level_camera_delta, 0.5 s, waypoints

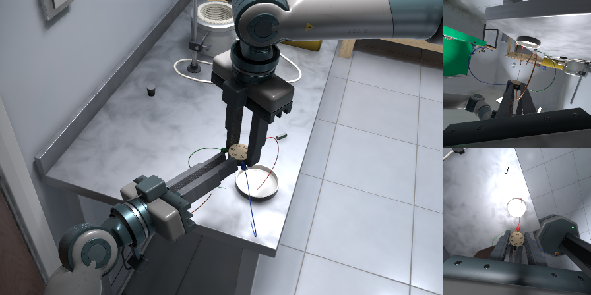R 68 556 544, 0 100 0, 67 0 -74, 39. L 37 563 516, 74 0 67, -63 36 69, 17. Camera 717, 4 71 70, 100 -6 0

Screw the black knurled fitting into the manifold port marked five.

R500500500500500500461 L500500500395501405500
